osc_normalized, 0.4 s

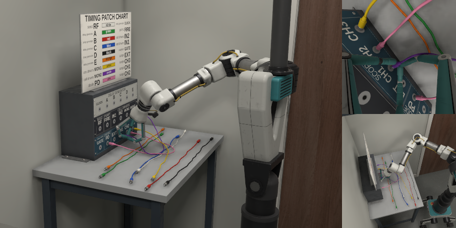R 732 -238 19, 51 -4 -86, -45 84 -30, 6, tips 0 -13 168, 5 5 166, -4 6 166. Base. Camera -414 1269 656, 50 -83 -26, -85 -52 2

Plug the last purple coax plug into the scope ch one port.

[0.009, 0.007, 0.001, 0.000, 0.000, 0.000, 0.96, 0.000, 0.062, -0.049, -0.066, -0.035, -0.054, 0.060, -0.037, -0.054, 0.000, 0.000, 0.000]
